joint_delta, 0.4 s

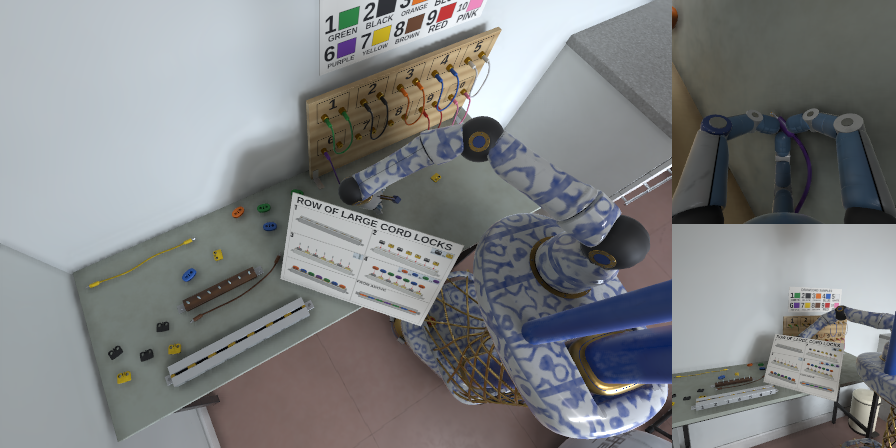R joints -29 78 41 73 -76 79 -25, 459 317 5, 27 -49 -83, -39 73 -56, 10, tips 0 -14 133, 12 4 133, -11 5 133. Torso joints 587. Base. Camera -20 644 1016, 38 -15 -91, -29 -96 4

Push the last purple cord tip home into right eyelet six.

R548457534547516470486490t500505498i494499496m505499496 B500500500
